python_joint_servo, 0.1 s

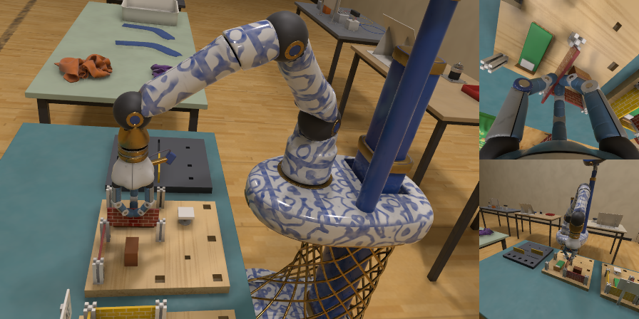R joints -41 39 -28 91 18 56 -82, 526 179 91, -1 -4 -100, 0 100 -4, 1, tips 0 -12 146, 5 4 146, -5 4 146. Torso joints 498. Base. Camera 497 920 692, -22 -83 -51, -98 17 15
arm.servo_j([-0.721, 0.675, -0.482, 1.594, 0.311, 0.981, -1.426])
arm.gripper.move(0.001)
arm.move_thumb(0.000, -0.012, 0.146)
arm.move_index(0.005, 0.004, 0.146)
arm.move_middle(-0.005, 0.004, 0.146)
torso.move(0.498)
base.move(0.000, 0.000, 0.000)

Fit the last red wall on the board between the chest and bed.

arm.servo_j([-0.713, 0.696, -0.470, 1.607, 0.319, 0.947, -1.431])
arm.gripper.move(0.004)
arm.move_thumb(0.000, 0.004, 0.138)
arm.move_index(-0.012, -0.007, 0.133)
arm.move_middle(0.011, -0.006, 0.133)
